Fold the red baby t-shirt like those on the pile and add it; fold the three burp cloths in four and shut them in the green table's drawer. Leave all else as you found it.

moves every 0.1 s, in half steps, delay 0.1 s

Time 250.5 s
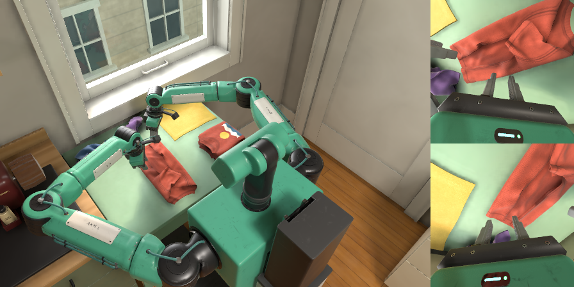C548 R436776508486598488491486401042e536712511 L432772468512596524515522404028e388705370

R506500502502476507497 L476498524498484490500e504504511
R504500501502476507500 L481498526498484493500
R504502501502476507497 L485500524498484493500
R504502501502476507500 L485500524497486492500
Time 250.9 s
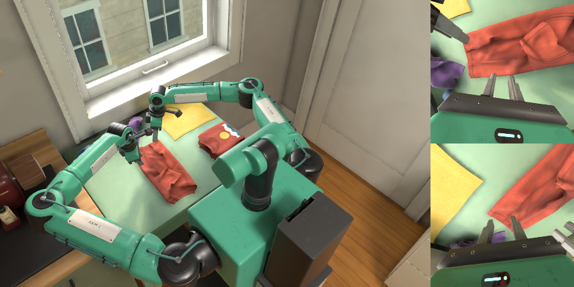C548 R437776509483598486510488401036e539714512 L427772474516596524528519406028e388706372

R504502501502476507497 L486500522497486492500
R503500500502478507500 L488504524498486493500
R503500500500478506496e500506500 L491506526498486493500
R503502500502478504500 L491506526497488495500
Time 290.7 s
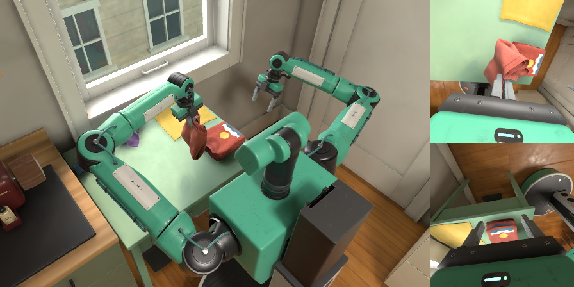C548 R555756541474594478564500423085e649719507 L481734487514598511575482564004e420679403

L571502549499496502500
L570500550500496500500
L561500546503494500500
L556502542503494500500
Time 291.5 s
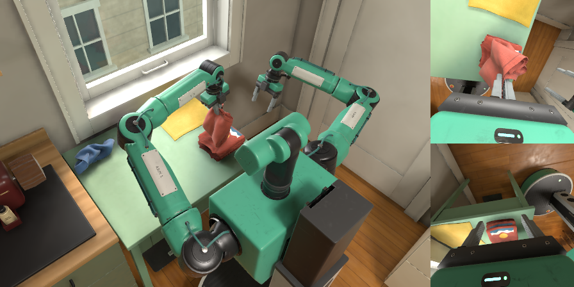C548 R555756541474594478564500423085e649719507 L508736508512599511571483569004e443683426

L547500537
L549502538501496498500
L547502537501494498500
L544502534
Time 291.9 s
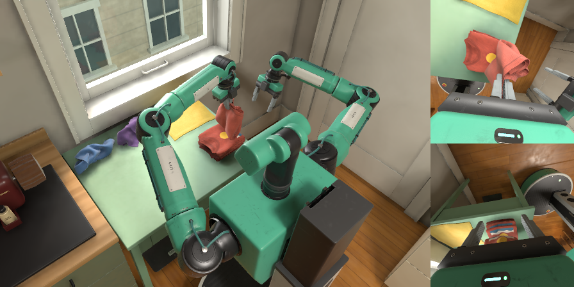C548 R555756541474594478564500423085e649719507 L518737517513598512568483571004e456685433

L540502531503496500500
L535504524503496500500
L523506516
L515506510501498498500
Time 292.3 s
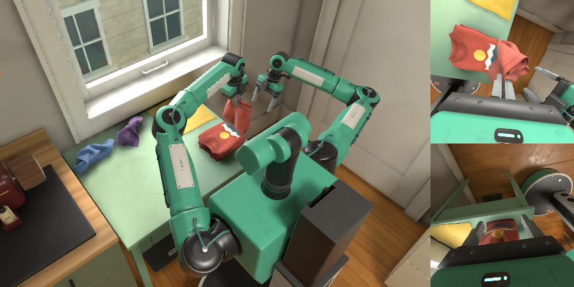C548 R555756541474594478564500423085e649719507 L527738524512598513566482573004e467687438

L507508504503498497500
L503510500504500498500
L500512497504500498500
L503514497504500498500
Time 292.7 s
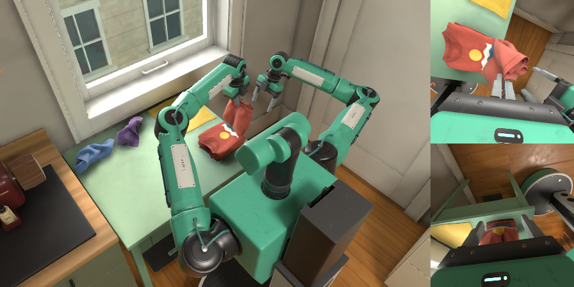C548 R555756541474594478564500423085e649719507 L528741525513598515565480573004e469689439

L500516497504500495500
L497514497505500494500
L492510494507500495500
L489506488509502492500
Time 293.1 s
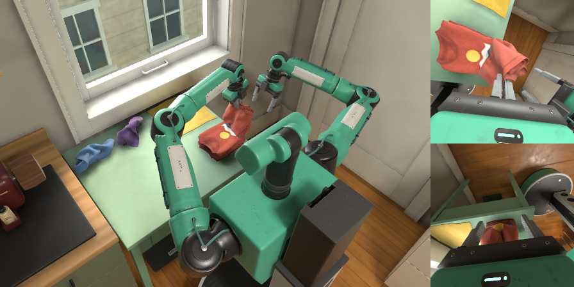C548 R555756541474594478564500423085e649719507 L528744525517597518565475572004e465690439

L481504482512504489500
L472504477513504487500
L469504474514506486500
L471506473516506484500
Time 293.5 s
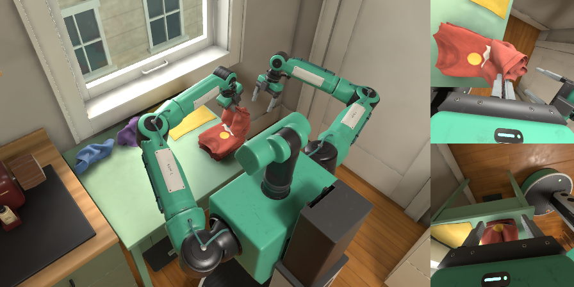C548 R555756541474594478564500423085e649719507 L523746522525593526564464568004e454692435

L472508474517506483500
L471510476518504481500
L471514476519504480500
L472514474519504480500
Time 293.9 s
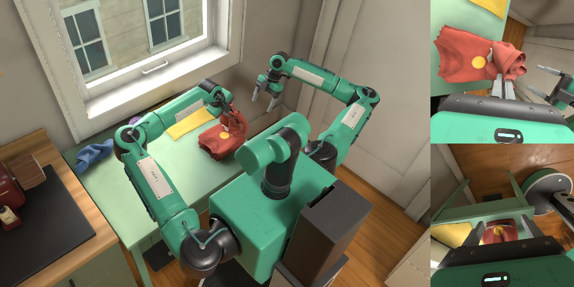C548 R555756541474594478564500423085e649719507 L517748517538585537561447559004e437697426

L481508482512504486500
L494502492
hold
hold
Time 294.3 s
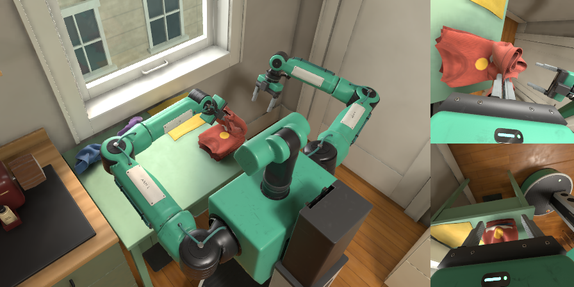C548 R555756541474594478564500423085e649719507 L514750514545579542557438554004e428703420

hold
hold
L498498496
L497498495
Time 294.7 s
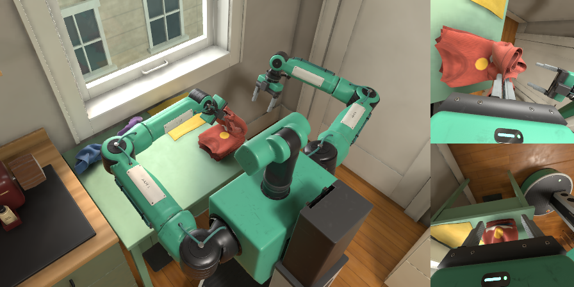C548 R555756541474594478564500423085e649719507 L514750514545579542557438554004e428703420

hold
hold
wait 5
L491506489507500495500
L480514481512502489500
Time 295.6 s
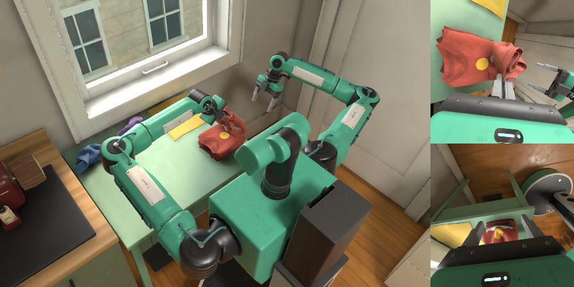C548 R555756541474594478564500423085e649719507 L514750514545579542557438554004e428704420

L472518477513504485500
L475516479513504485500
L480518483514502486500
L484518484513502487500
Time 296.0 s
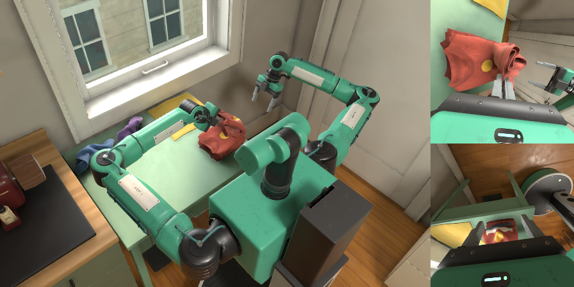C548 R555756541474594478564500423085e649719507 L509754510553570547552429547004e419712413

L484520484512504486500
L485522487512502486500
L486524488510502488500
L487522487510502488500
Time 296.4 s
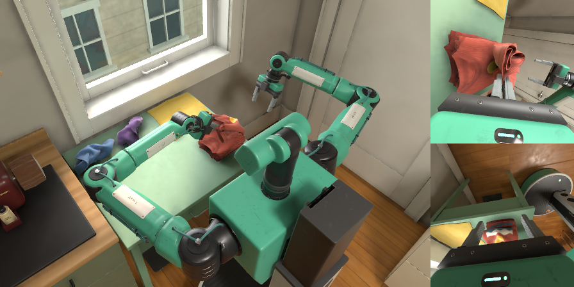C548 R555756541474594478564500423085e649719507 L505759507560560552545420539004e414722406

L491522489510502488500
L491522489509500489500
L494522492508500491500
L494520492508500491500
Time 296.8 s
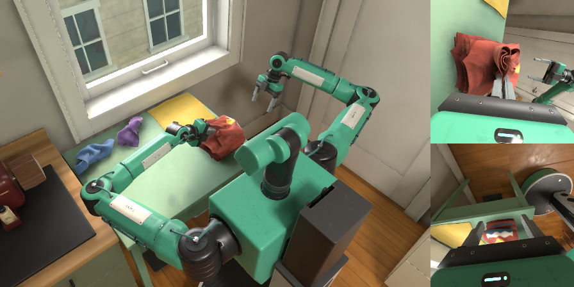C548 R555756541474594478564500423085e649719507 L503764505566551556539414533004e411732400

L495518493506500492500
L497516495505500494500
L497510497
hold
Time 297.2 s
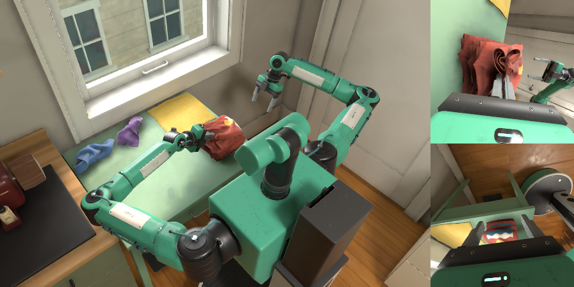C548 R555756541474594478564500423085e649719507 L502768504568544558534410529004e411740396

hold
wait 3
L503498497
L504498498
hold
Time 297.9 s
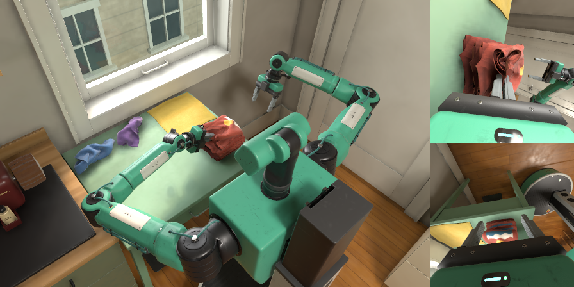C548 R555756541474594478564500423085e649719507 L502769504569544558533410529004e411741396

hold
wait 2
L497498495
L492500491
L492502488
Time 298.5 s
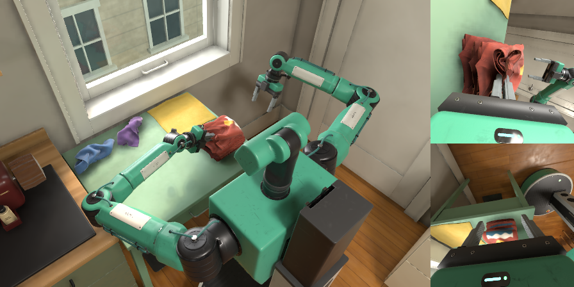C548 R555756541474594478564500423085e649719507 L502769504569544558534410529004e411741396

L493502489499500502500
L494500492
L494500492499500502506
L495498493
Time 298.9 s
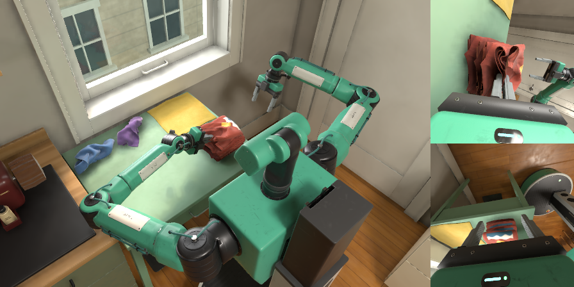C548 R555756541474594478564500423085e649719507 L500770503568545558534411529004e410741394

L500494497500500500511
L503492500
L503492500
L501494498
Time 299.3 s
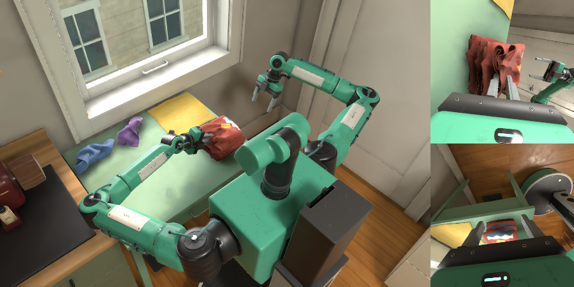C548 R555756541474594478564500423085e649719507 L500769502568545558534411530016e409740394

hold
hold
hold
L491496489
L481496482500500503500
